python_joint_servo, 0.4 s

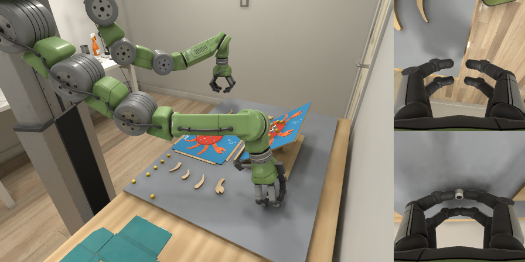R joints 0 41 0 50 147 87 88, 718 -224 21, 32 -12 -94, 37 93 0, 11, tips 18 -13 130, 18 14 130, -18 6 130, -18 -5 130. L joints 31 14 39 53 131 133 88, 514 456 74, 1 0 -100, -98 21 -1, 19, tips 18 17 131, 18 -17 131, -18 -17 130, -18 17 130. Torso joints 750. Base. Camera 606 -741 580, -17 83 -53, 98 16 -6
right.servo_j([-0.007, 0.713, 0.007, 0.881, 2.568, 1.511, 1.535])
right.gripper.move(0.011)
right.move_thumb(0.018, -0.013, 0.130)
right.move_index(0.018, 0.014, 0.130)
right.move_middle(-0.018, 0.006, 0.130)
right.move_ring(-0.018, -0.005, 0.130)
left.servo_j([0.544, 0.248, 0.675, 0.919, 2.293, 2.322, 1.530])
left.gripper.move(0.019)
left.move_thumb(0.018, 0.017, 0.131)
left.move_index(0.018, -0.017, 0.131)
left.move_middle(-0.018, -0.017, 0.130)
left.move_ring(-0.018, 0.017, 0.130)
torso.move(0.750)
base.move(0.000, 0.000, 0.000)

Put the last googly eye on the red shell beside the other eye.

right.servo_j([-0.031, 0.572, 0.110, 1.064, 2.502, 1.695, 1.424])
right.gripper.move(0.000)
right.move_thumb(0.018, -0.008, 0.127)
right.move_index(0.018, 0.006, 0.125)
right.move_middle(-0.018, -0.002, 0.125)
right.move_ring(-0.018, 0.004, 0.125)
left.servo_j([0.544, 0.247, 0.676, 0.920, 2.293, 2.323, 1.529])
left.move_index(0.018, -0.017, 0.130)
left.move_middle(-0.018, -0.018, 0.130)
left.move_ring(-0.018, 0.016, 0.130)
